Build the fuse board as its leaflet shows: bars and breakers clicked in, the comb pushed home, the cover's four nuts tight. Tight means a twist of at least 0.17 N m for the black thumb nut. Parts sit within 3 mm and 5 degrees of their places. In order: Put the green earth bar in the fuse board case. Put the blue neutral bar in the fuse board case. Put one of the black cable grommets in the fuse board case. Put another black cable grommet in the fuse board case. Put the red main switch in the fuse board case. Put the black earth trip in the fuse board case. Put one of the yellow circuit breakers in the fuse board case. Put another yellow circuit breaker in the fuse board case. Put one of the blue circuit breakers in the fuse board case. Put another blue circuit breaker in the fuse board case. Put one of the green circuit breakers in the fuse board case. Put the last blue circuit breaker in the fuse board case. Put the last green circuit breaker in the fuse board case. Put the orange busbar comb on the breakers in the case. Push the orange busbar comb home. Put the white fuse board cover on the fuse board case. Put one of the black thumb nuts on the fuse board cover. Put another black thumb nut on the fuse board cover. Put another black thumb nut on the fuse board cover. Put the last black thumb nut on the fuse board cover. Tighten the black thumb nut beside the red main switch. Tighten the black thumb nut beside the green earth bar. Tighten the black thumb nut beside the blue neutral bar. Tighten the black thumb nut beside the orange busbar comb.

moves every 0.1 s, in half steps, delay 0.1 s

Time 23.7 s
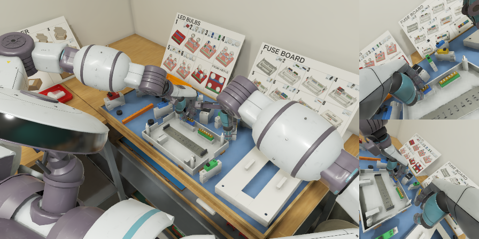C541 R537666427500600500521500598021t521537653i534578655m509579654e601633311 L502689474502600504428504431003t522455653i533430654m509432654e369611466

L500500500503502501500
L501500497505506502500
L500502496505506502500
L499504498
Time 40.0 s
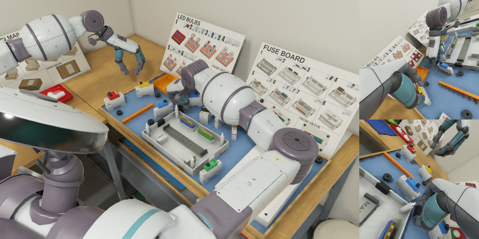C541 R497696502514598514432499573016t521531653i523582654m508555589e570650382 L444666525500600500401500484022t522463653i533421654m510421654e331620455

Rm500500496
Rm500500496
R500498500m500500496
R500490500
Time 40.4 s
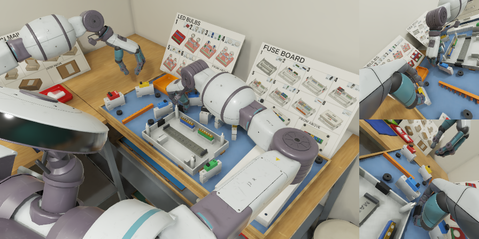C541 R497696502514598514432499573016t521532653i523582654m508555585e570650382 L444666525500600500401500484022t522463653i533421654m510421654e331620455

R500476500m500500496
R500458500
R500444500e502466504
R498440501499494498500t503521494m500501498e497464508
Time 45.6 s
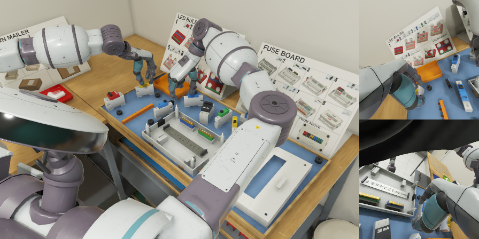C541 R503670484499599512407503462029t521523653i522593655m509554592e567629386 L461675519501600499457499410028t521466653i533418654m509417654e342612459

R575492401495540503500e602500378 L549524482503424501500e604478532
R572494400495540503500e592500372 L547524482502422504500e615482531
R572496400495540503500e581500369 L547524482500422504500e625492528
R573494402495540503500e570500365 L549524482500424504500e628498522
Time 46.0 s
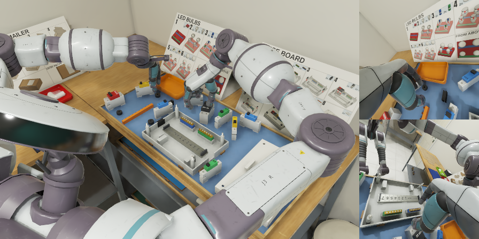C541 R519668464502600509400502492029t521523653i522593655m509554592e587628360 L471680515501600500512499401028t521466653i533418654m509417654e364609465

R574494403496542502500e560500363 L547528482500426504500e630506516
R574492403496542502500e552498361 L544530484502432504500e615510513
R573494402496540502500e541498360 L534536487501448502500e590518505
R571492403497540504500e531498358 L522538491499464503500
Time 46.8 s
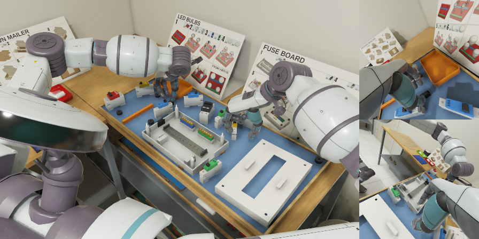C541 R550666422503600504414501551029t521523653i522593655m509554592e601629300 L482692511499600500568500427028t521466653i533418654m509417654e392614468

R571492403496540502500
R571492403496540502500
R572492404497540504500
R571496410497538504500
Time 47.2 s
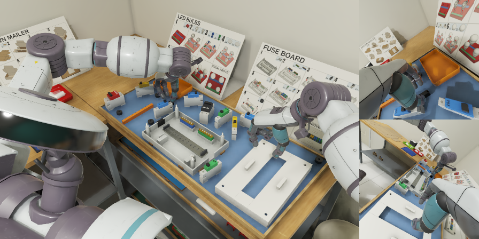C541 R566664401502600502433500574029t521523653i522593655m509554592e597631271 L482692511500600500569500427028t521466653i533418654m509417654e392614468

R560500420498532501500
R547506438498526501500
R530510462498516501500e482512455
R515510481498508501500
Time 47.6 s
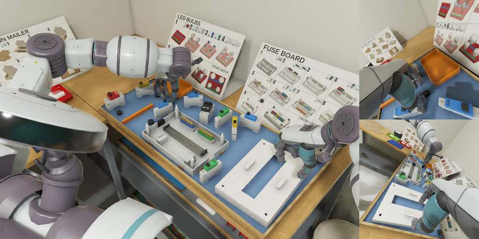C541 R578664385500600501451499587029t521523653i522593655m509554592e591633253 L482691511500600500569500427028t521466653i533418654m509417654e392614468

hold
R500502500
hold
R500500500
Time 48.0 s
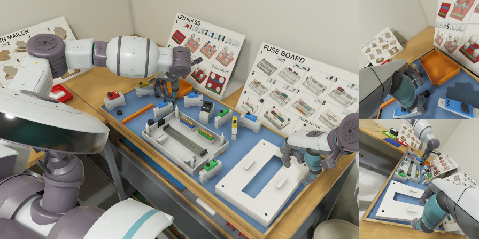C541 R579666384500600500453500588029t521523653i522593655m509554592e591634253 L482692511500600500569500427028t521466653i533418654m509417654e392614468

L500504500
L502510499498498501500
L502518499498496501500
L502528499501494502500
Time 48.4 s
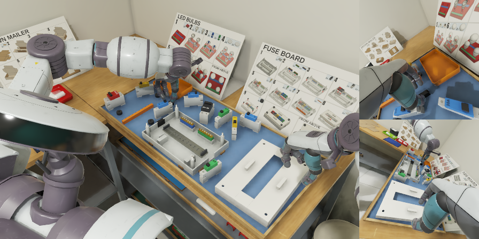C541 R579666384500600500453500588029t521523653i522593655m509554592e591634253 L482692511500600499569500428028t521466653i533418654m509417654e392615468

L503534501t500497500i500502500m500502500
L502530499500498500500t500494500i500504500m500505500
L500520500e504502500
Lt500495500i500504500m500505500e504498500
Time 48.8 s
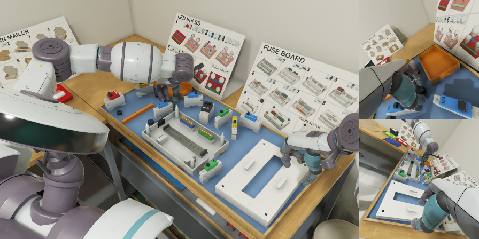C541 R579666384500600500453500588029t521523653i522593655m509554592e591634253 L483699511499600499571500430021t521462653i533420654m509421654e394619469

Lt500496500i500504500m500505500
Lt500496500i500504500m500505500
Lt500496500i500504500m500505500
Lt500496500i500504500m500505500
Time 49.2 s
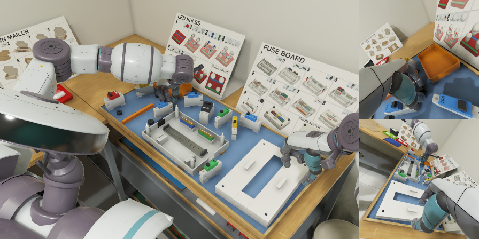C541 R579666384500600500453500588029t521523653i522593655m509554592e591634253 L483700511499600500571500430012t522458653i533425654m509426654e394618469

Lt499500500i500505500m499500500
Lt500494498i500501499m499502499
Lt501487495i499503498m499505497
L500496500t502481493i499506497m500508496
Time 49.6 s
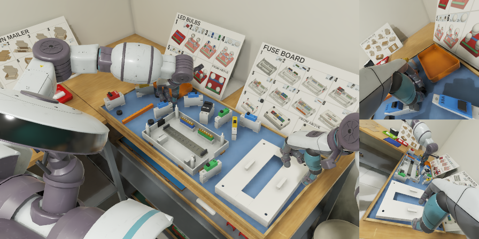C541 R579666384500600500453500588029t521523653i522593655m509554592e591634253 L483700511499600500571500430009t521457654i534428655m509428655e394618469

L500486500t502483494m500509496
L500470500
L499450498t501485495
L499434498e495466496
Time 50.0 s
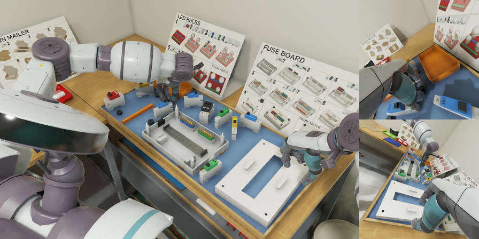C541 R579666384500600500453500588029t521523653i522593655m509554592e591634253 L483695511499600500571500430007t522455653i534427654m509428654e393616469

L500426500e501442488
L504428494e510428484
L510438479e511444486
L521450458
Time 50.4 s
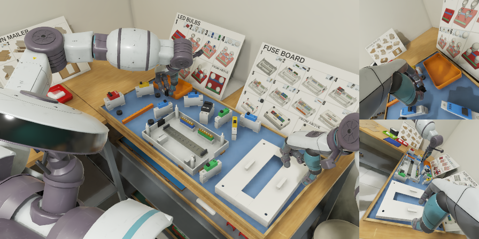C541 R579666384500600500453500588029t521523653i522593655m509554592e591634253 L483680510499600500571500430007t522455653i534427654m509428654e394603466

L533474429e526470489
L544486406499502503500e540454482
L552494390499504503500e552464482
L555498384e554480486
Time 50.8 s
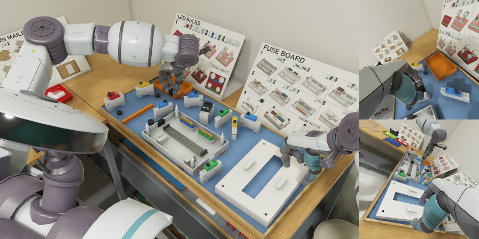C541 R579666384500600500453500588029t521523653i522593655m509554592e591634253 L489675497499600500571501429007t522455653i534427654m509428654e399598464

L555504384500502500500e562478481
L555502384500502500500e574458469
L555502384498502501500e574466469
L555498384498502501500e573480471
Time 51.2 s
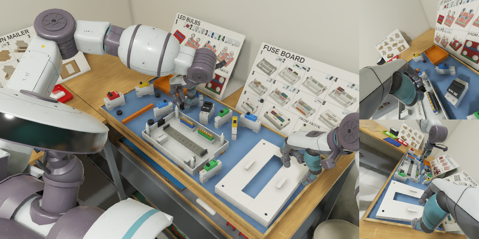C541 R579666384500600500453500588029t521523653i522593655m509554592e591634253 L501675472499600501569501428007t522455653i534427654m509428654e412591459

L555502384498504501500e576492472
L555502384e577494470
L553504385498502501500e577498467
L548510397e574506469
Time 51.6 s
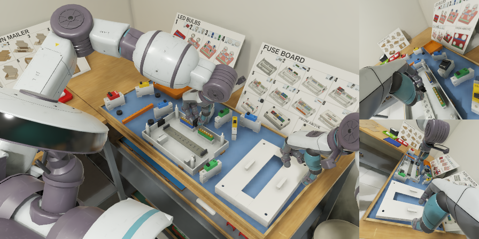C541 R579666384500600500453500588029t521523653i522593655m509554592e591634253 L514675444499600501568502427007t522455653i534427654m509428654e432588451

L539524419500502500500e561512475
L526540446
L513556473
L504560491497500499500
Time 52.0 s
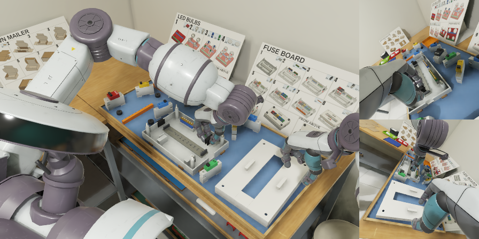C541 R579666384500600500453500588029t521523653i522593655m509554592e591634253 L522679430499600502567502426007t522455653i534427654m509428654e442590447

L502548499
L500530500
L500512500
hold
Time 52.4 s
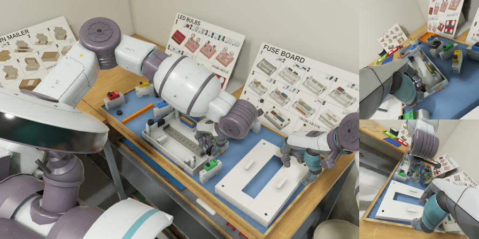C541 R579666384500600500453500588029t521523653i522593655m509554592e591634253 L522690429499600501567501426007t522455653i534427654m509428654e445597448

hold
hold
L502500499500502504500
L505500497499504507500
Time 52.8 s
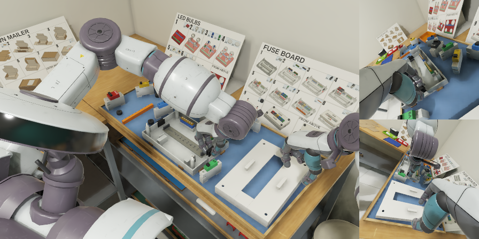C541 R579666384500600500453500588029t521523653i522593655m509554592e591634253 L522690429498600501567502426007t522455653i534427654m509428654e445597448

L505504497
L502508499499500503500
L500512500e507502496
L500512500
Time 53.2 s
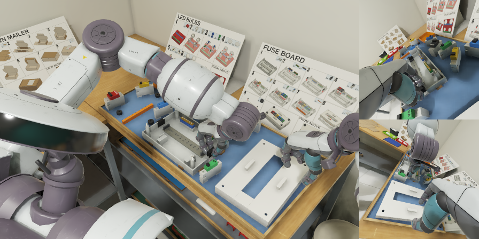C541 R579666384500600500453500588029t521523653i522593655m509554592e591634253 L523691428495600500566503425007t522455653i534427654m509428654e447598447

L500512500
L498510501t502485495i498508497
hold
L500502500
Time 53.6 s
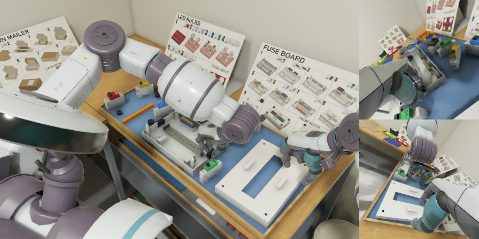C541 R579666384500600500453500588029t521523653i522593655m509554592e591634253 L523693428495600500566503425007t522455653i533427654m509428654e448598447

hold
hold
L500504500
L500508500
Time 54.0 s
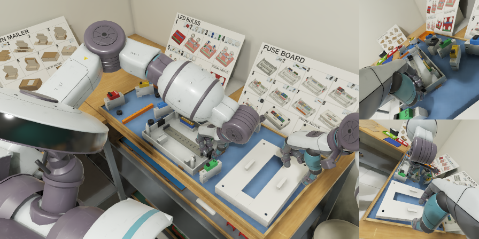C541 R579666384500600500453500588029t521523653i522593655m509554592e591634253 L523693428495600500566503425007t522455653i533427654m509428654e448598447

L500516500502500499500
L500520500
L502518499
L502510499
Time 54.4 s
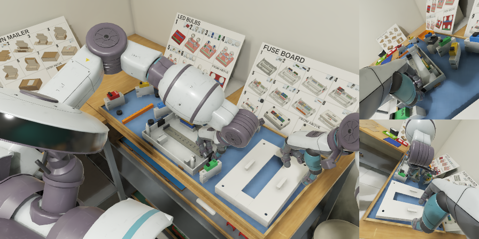C541 R579666384500600500453500588029t521523653i522593655m509554592e591634253 L523697428495600501566504425007t522455653i533427654m509429654e449601448

L500506500
L500506500500500500500
hold
hold
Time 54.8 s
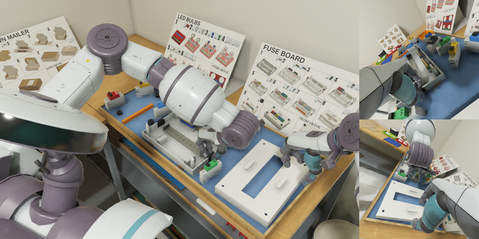C541 R579666384500600500453500588029t521523653i522593655m509554592e591634253 L523697428495600502566505425007t522455653i533427654m509429654e449601447

Lt501492498i499504499m499504498
Lt501500500i500501500m500501500
L500504500t500501500i500499500m500499500
L500502500
L500492500t500500499i500499500m500498500
L500478500500500500500t500501500i500499500m500498500
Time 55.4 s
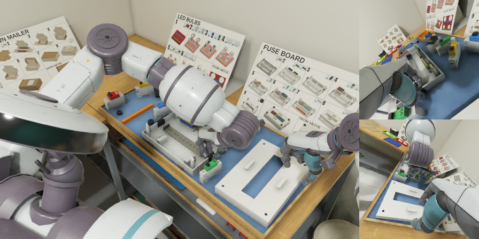C541 R579666384500600500453500588029t521523653i522593655m509554592e591634253 L523697428495600501566505425010t522457653i533426654m509427654e449600447

L500460500t500505500i500495500m500495500
L499448498t500506500i500495500m500494500e488468495
L500454500t500504500e492470493
L500468500m500498500e491476496
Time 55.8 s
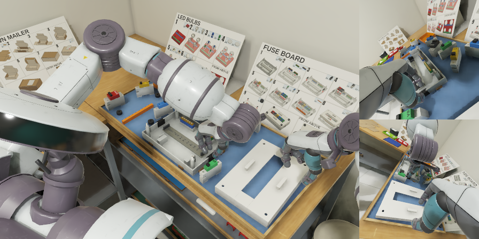C541 R579666384500600500453500588029t521523653i522593655m509554592e591634253 L523690428495600502566505425019t522461653i533422654m509422654e447596447

L500484500
L500494500
hold
hold
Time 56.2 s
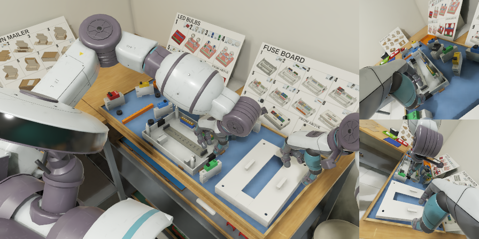C541 R579666384500600500453500588029t521523653i522593655m509554592e591634253 L523685428495600502566505425022t522463653i533420654m509420654e446593446

Lt499502501i500498501m500501500
Lt499512503i499485504m499508495
Lt499529503i495471503m498522472
Lt501537500i491460498m499523453
Lt501537496i492468495m501512452
